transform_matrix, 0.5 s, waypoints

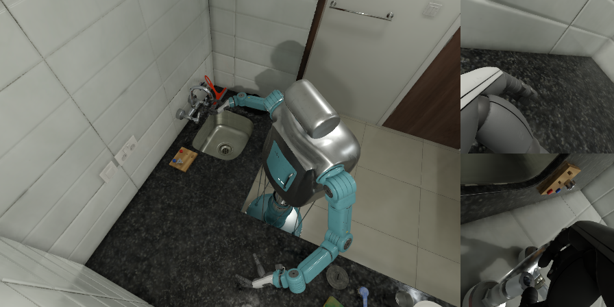R 229 -675 160, 67 -74 2, 72 64 -28, 19, tips 17 23 107, 17 70 108, 6 43 74. L 443 308 162, 23 -89 -39, -88 -36 31, 96, tips 15 12 123, 21 -106 124, 4 -106 125. Base. Camera 586 450 1368, -23 -50 -84, -91 41 0
right matrix: -0.195 0.716 0.670 0.229 -0.202 0.639 -0.742 -0.675 -0.960 -0.280 0.020 0.160; gripper: 0.019; thumb: 0.017 0.023 0.107; index: 0.017 0.070 0.108; middle: 0.006 0.043 0.074
left matrix: 0.420 -0.877 0.232 0.443 -0.270 -0.365 -0.891 0.308 0.866 0.312 -0.390 0.162; gripper: 0.096; thumb: 0.015 0.012 0.123; index: 0.021 -0.106 0.124; middle: 0.004 -0.106 0.125
base: 0.000 0.000 0.000

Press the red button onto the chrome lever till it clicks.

right matrix: -0.029 0.892 0.451 0.245 0.184 0.448 -0.875 -0.587 -0.983 0.058 -0.177 0.151; gripper: 0.018; index: 0.017 0.071 0.108; middle: 0.006 0.044 0.073
left matrix: 0.420 -0.877 0.232 0.443 -0.269 -0.365 -0.891 0.308 0.866 0.312 -0.390 0.162
